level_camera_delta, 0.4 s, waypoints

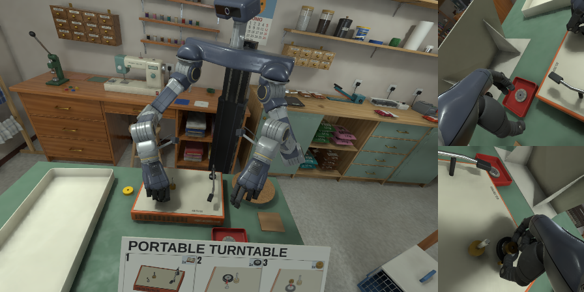R -129 573 480, -2 100 0, 56 1 -83, 14, tips 18 27 106, 18 67 108, 6 44 73, -10 40 65, -21 38 57. L 144 483 437, 0 100 0, 53 0 85, 60, tips 15 -9 124, 24 -84 125, 6 -85 125, -10 -40 66, -22 -39 60. Base. Camera 634, 8 56 82, 99 -14 0

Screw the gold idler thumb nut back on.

R502499498500416499495t500505500i500495500m500500500r500500502l500501503 L500500500500500500501t500500500i500500500m500500500r500500500l500500499 B500500500
